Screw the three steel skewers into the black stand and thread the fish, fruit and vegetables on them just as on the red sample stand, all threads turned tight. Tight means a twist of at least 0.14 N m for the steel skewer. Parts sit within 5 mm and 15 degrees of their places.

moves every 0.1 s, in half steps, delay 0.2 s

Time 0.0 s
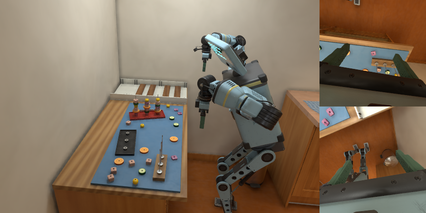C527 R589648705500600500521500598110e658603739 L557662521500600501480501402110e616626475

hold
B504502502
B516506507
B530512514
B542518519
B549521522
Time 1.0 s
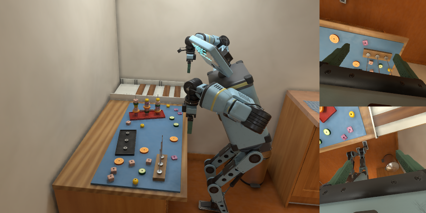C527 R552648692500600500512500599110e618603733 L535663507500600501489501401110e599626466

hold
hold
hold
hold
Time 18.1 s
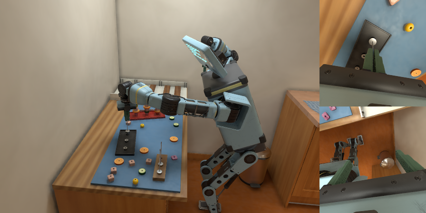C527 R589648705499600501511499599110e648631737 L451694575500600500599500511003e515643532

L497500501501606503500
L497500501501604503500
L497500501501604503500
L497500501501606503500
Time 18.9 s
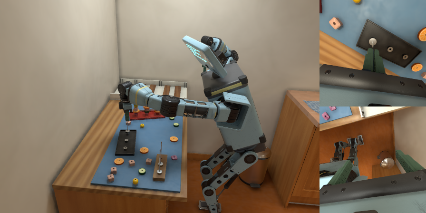C527 R589648705499600501510499599110e648631737 L451694575501600499509499400003e514645532

L497502501503562502509
L500500500502522501500
hold
hold
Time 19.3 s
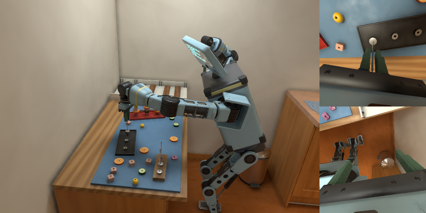C527 R589648705499600501510499599110e648632737 L451694575500600500463501407012e515644532

hold
L500500500500454500500
L500500500500410500500
L500500500501394498500
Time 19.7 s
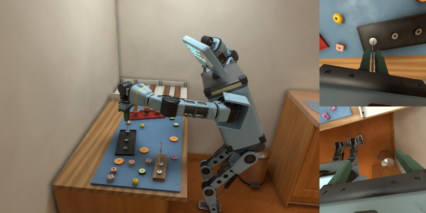C527 R589648705499600501510499599110e648631737 L451694575500600500475500403012e515644531

L500500500501392498500
L499500502501392498500
L499500502500392500500
L500502500498392499500
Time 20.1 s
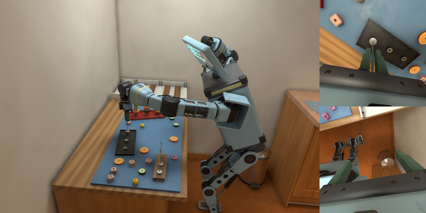C527 R589648705499600501510499599110e648631737 L451694575500600500544500410012e515644531

L500502500501394498500
L500500500501392498500
L501500498500392500500
L500500500500392500500e503488499
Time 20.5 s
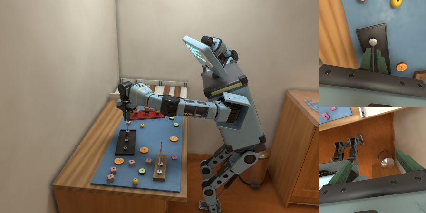C527 R589648705499600501510499599110e648631737 L451694575500600500595500470012e515644532

L500500500501392498500
L500498500501394498500
L500502500499394497500
L500500500498392499500
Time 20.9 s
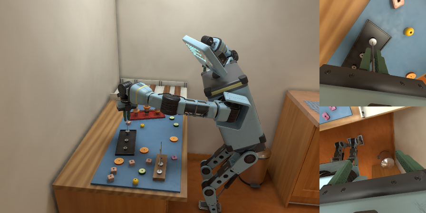C527 R589648705499600501511499599110e648631737 L451694575500600500587500549012e515642532

L500500500500392500500
L500500500500392500500
L501500498500392500500
L500500500501392498500
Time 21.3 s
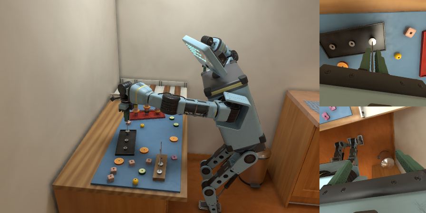C527 R589648705499600501510499599110e648631737 L451694575500600500525500597012e515642532

L500500500501394498500
L500502500498392499500
L500500500498392499500
L500500500501392498500e501488503
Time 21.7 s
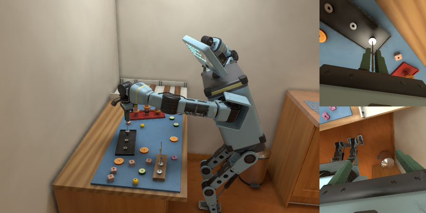C527 R589648705499600501510499599110e648631737 L451694575500600500447500585012e515641532

L500500500501394498500
L500500500500394500500
L501498503500392500500
L502500501499392497500
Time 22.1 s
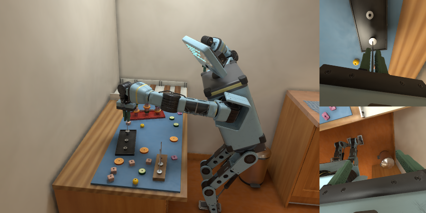C527 R589648705500600501511499599110e648632737 L451694575500600500402500521012e515639533

L500500500499400497500
L500500500500438500500
L500500500500478500500
hold
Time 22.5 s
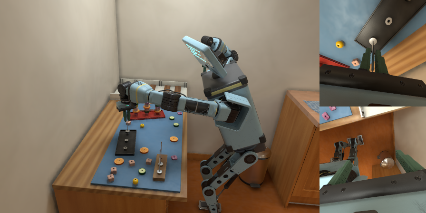C527 R589648705500600501511499599110e648632737 L451694575500600500416500446012e516638533

L500502500500500500488
hold
hold
hold
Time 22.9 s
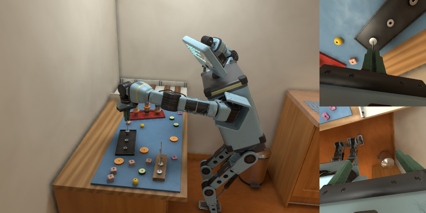C527 R589648705500600501510499599110e648632737 L451694575500600500417500445004e516638533

L500500500501508498500
L500500500500546500500
L500500500500586500500
L500500500500604500500
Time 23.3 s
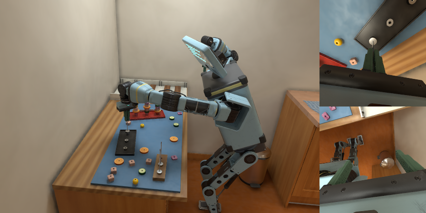C527 R589648705499600501510499599110e648632737 L451694575500600500409500458003e516638533

L500500500500606500500
L500500500500608500500
L500500500502608501500
L498500499502608501500
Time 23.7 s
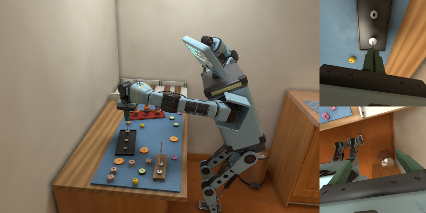C527 R589648705499600501510499599110e648632737 L451694575500600500406500535003e515640533

L498500499502608501500
L498500499502608501500
L497500501501608503500
L497500501501608503500e502496497
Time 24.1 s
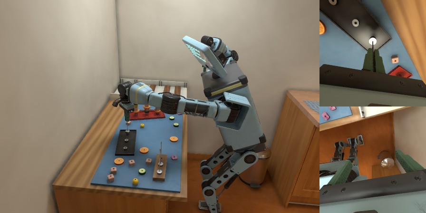C527 R589648705499600501510499599110e648632737 L451694575501600500452501588003e515641532

L497500501502608501500
R500500500 L497500501502608501500
L497500501502608501500
L497500501502608501500
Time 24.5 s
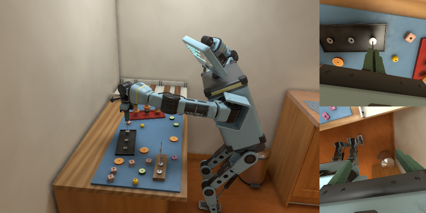C527 R589648705499600501510499599110e648632737 L451694575501600499531501595003e515641533

L499500502503608502500
L499500502503608502500
L499500502502608501500
L499500502502608501500
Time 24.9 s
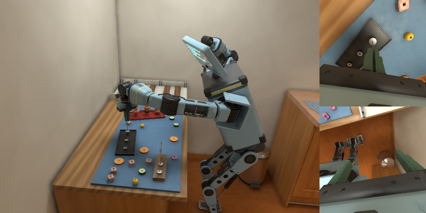C527 R589648705499600501510499599110e648632737 L451694575500600499594500534003e515643532

L499500502502608501500
L499500502502608501500
L499500502502608501500
L499500502502608501500
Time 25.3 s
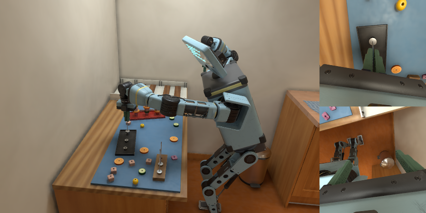C527 R589648705499600501510499599110e648632737 L451694575500600499589500455003e515644532

L499500502502608501500e501496498
L499498502502608501500
L499500502502608501500
L499498502502608501500
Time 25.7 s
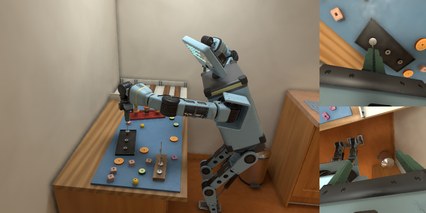C527 R589648705500600501511499599110e648632737 L451694575500600499529499404003e515644532

L499498502502600501510
L500498500502562501509
L500500500502522501500
hold
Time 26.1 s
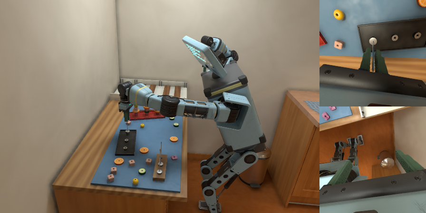C527 R589648705499600501511499599110e648632737 L451694575500600500465500406013e514645532

hold
hold
L500500500500454500500
L501500498500410500500
L501500498501394498500
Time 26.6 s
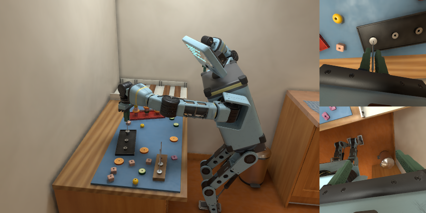C527 R589648705499600501510499599110e648632737 L451694575500600500465500406012e515645531

L500500500501392498500
L500502500499392497500
L500500500501392498500
L500500500500392500500
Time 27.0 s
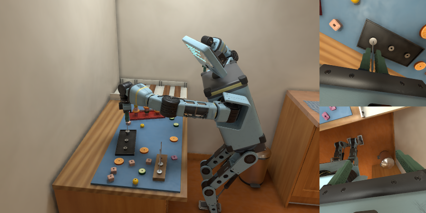C527 R589648705499600501510499599110e648632737 L451694575500600500543500410012e515645532

L500500500500392500500e503488499
L499500502500392500500
L500500500501394498500
L500502500501392498500
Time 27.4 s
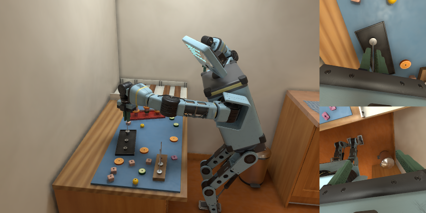C527 R589648705500600501510499599110e648631737 L451694575500600500592500460012e515644531

L501500498500392500500
L500500500498394499500
L500500500501392498500
L500500500501392498500
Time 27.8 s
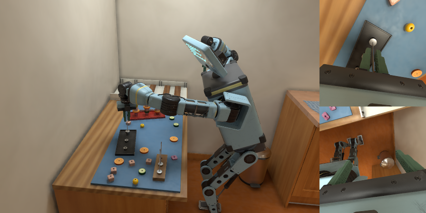C527 R589648705500600501510499599110e648631737 L451694575500600500592500538012e515643532

L501500498500392500500
L500500500500392500500
L500498500501392498500
L500500500501392498500
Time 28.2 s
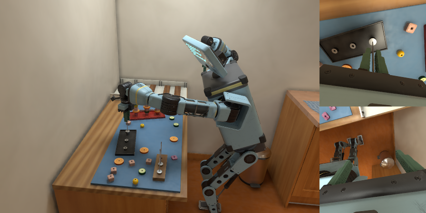C527 R589648705499600501510499599110e648631737 L451694575500600500526500597012e515642532

L500500500498392499500e502488504
L500500500498392499500
L502500501501392498500
L500500500501392498500
